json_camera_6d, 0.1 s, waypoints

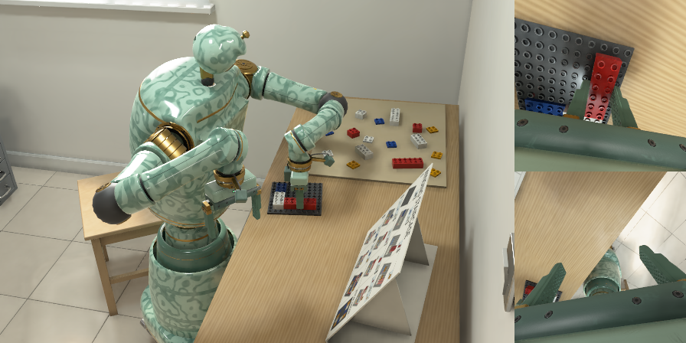R -53 119 1466, 6 83 56, -85 33 -41, 110. L 128 87 1865, 5 83 55, -11 56 -82, 31. Base. Camera 1144, -5 -83 -56
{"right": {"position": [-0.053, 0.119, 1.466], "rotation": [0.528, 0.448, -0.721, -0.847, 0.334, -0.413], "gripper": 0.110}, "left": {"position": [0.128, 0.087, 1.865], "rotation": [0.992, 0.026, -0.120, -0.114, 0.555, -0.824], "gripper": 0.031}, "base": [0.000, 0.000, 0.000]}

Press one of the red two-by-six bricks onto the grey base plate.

{"right": {"position": [-0.052, 0.120, 1.466], "rotation": [0.541, 0.445, -0.714, -0.839, 0.341, -0.424], "gripper": 0.110}, "left": {"position": [0.128, 0.089, 1.866], "rotation": [0.993, 0.029, -0.118, -0.114, 0.563, -0.819], "gripper": 0.020}, "base": [0.000, 0.000, -0.001]}
